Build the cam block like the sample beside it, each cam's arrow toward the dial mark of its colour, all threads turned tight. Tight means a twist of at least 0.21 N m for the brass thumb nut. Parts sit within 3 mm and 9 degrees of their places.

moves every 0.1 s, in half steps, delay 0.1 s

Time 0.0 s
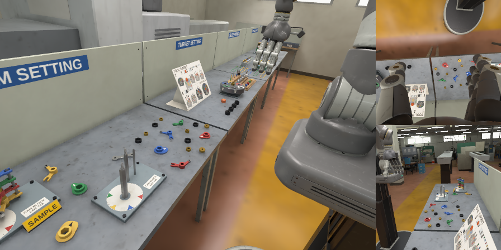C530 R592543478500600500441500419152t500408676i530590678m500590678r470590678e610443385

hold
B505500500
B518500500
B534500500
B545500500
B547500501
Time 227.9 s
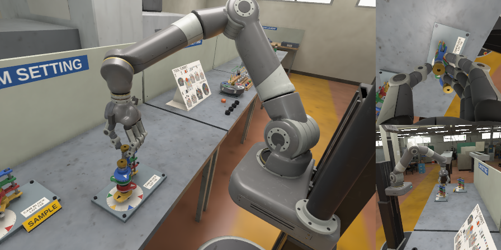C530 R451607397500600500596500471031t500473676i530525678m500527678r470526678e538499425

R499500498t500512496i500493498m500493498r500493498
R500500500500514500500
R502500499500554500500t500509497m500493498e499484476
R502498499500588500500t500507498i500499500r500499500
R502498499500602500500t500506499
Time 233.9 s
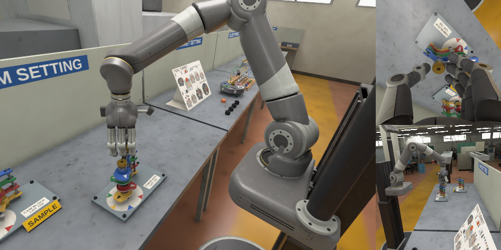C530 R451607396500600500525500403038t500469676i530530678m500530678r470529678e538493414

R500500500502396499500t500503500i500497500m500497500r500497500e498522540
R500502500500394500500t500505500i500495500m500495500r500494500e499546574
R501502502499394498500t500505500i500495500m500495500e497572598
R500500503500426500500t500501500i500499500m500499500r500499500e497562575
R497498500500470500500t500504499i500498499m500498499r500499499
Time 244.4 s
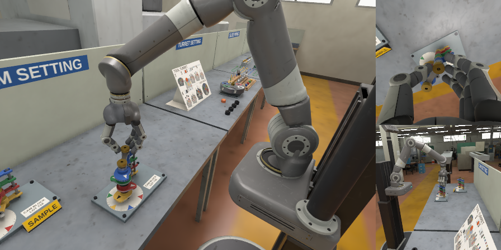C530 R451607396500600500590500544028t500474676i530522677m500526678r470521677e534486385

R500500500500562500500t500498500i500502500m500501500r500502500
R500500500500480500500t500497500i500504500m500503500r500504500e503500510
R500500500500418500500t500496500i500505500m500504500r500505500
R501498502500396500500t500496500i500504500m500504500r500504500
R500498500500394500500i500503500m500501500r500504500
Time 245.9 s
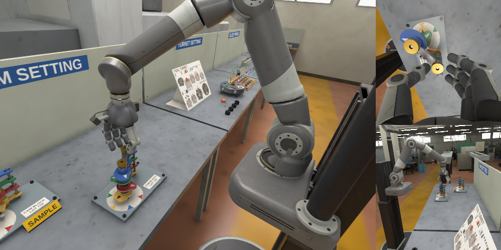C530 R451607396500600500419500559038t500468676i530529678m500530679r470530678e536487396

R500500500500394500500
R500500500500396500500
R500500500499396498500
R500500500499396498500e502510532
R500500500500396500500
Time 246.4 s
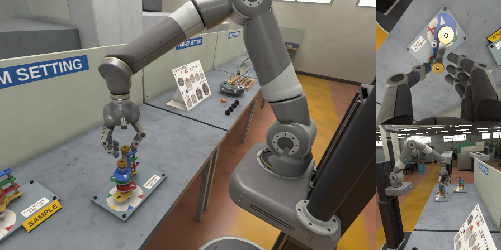C530 R451607396500600500407500462038t500468676i530529678m500530679r470530678e537488402

R500500500500394500500
R502500499500394500500
R500500500500396500500
R500500500500396500500t500505500i500495500m500494500r500494500
R500500500500396500500e501514534
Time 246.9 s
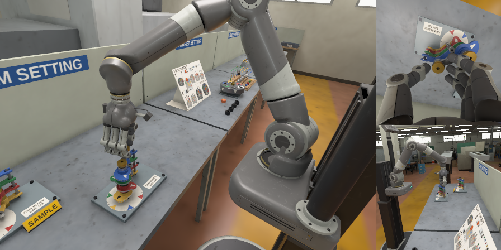C530 R451607396500600500482500402038t500468676i530529678m500530679r470529678e537491410

R500500500500408500500t500505500i500495500m500494500
R501500502500448500500t500502499i500498499m500498499r500498499
Rt500505498i500497499m500496498r500497499
Rt500508498i500496499m500494498r500496499
Rt500509497r500496499
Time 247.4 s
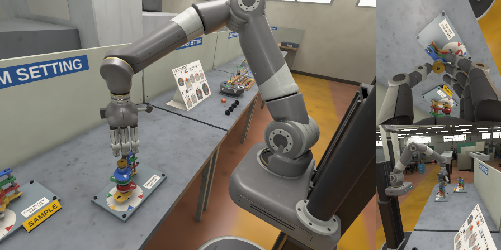C530 R451607396500600500535500406029t500473675i530523677m500525678r470523678e538493415

R500498500500514500500t500512496i500495498m500492498r500495498
R500500500500552500500t500517494i500493498m500488497r500493498
R502500499500586500500t500517494m500488496
R500498497500600500500t500517494i500495499m500486496r500495499
R499498496500604500500t500517494i500496499m500484496r500496499
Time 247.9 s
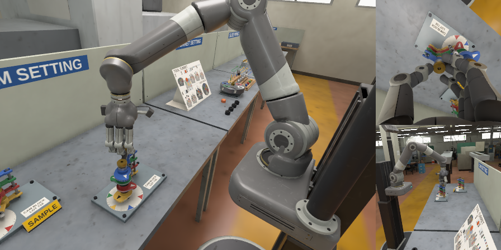C530 R451607397500600500490500401026t500477675i530515675m500526678r470515676e537492412

R499498496500604500500
R499498496500602500500t500516494i500499500
R496500495500602500500m500485495r500500501
R496498495500602500500t500514495i500501501m500486496r500501501e497494477
R496498495501602502500
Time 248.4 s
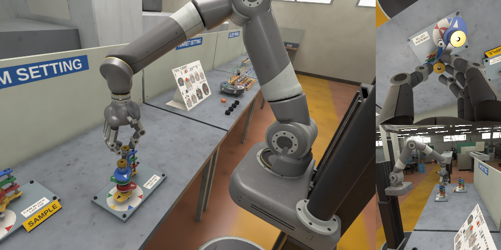C530 R451607397500600500411500454026t500476675i530513675m500526679r470512675e537489404

R495500496501602502500t500513495i500502500m500487496r500501500
R495498496500604500500t500513496i500501500
R494498499500604500500i500501500r500502500
R494500499500602500500r500501500
R494500499501602502500m500488497
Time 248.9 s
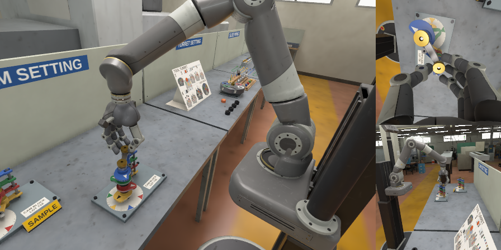C530 R452607396500600500412500548026t500475676i530514675m500525679r470514676e536487398

R496500501501604502500
R494498502500604500500e498498484
R494500502500602500500
R495500504501602502500
R498500504501604502500
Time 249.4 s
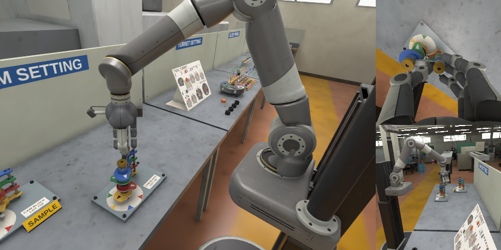C530 R451607396500600500490500600026t500476676i530514675m500526679r470514676e535486392

R498500504500604500500t500512496i500501500r500501500
R498500504500604500500t500511496
R499500506500604500500
R502500503500604500500t500508497m500491497
R502500503500604500500t500502499m500497499
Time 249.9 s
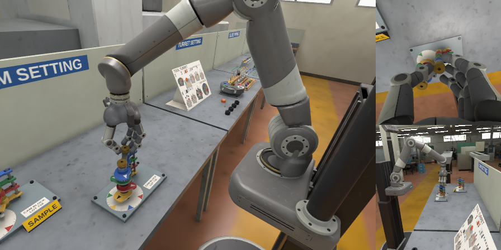C530 R451607396500600500578500563026t500476676i530515676m500526679r470515676e534486386

R501500504501596502500t500499500m500501500e500498487
R501500504500560500500t500498500i500502500m500502500r500502500
R502500503500522500500t500497500i500504500m500503500r500504500
R500500500t500496500i500506501m500504500r500506501
Rt500494500i500510502r500510502
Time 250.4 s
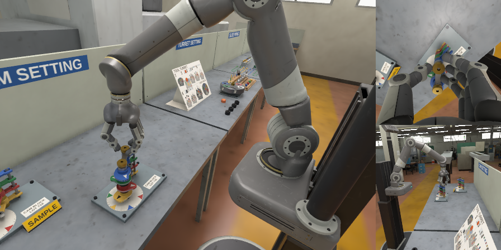C530 R451607396500600500599500511033t500473676i530518676m500529679r470517676e534486383

Ri500509502m500501499r500510502
Rt500497500i500508501r500508501
Rm500499499
R500490500t500493500i500510501m500506500r500509501
R500472500t500485500i500517501m500515500r500517501
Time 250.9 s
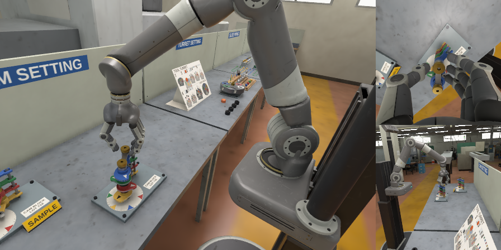C530 R451607396500600500599500512039t500468676i530529677m500530678r470529678e534486383

R504456499t500485500m500515500r500516500
R512446499i500510500
R522442496
R538446491
R550450489t500499500
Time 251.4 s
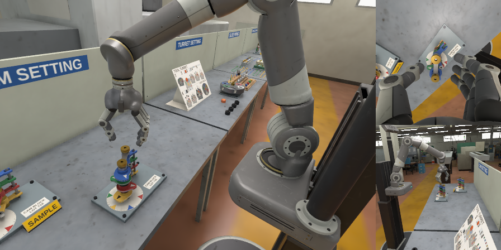C530 R454594395499600500599501512069t500453676i530545678m500545678r470545678e541482382

R557450489
R553458490
R541468491
R524482495
R509492498
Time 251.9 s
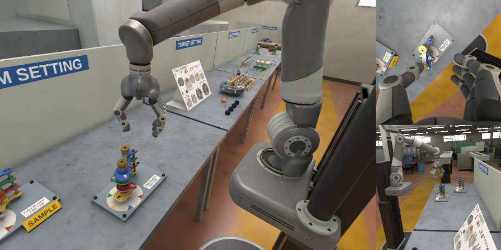C530 R468582393499600500599501512070t500453676i530545678m500546678r470546678e558476379

hold
hold
hold
hold
hold
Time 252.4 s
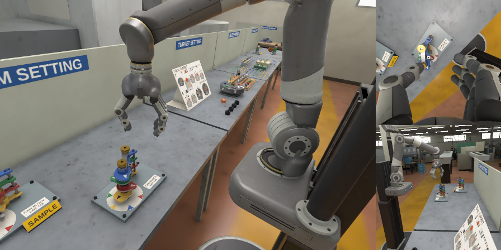C530 R468582393500600500599500512070t500453676i530545678m500546678r470546678e559476378

hold
hold
hold
hold
hold
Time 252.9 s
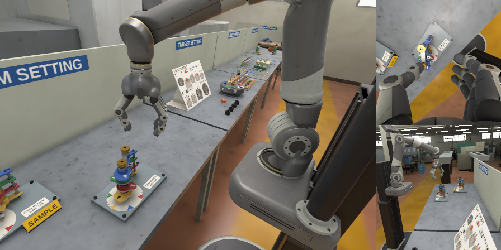C530 R468582393500600500599500512070t500453676i530545678m500546678r470546678e559476378

done
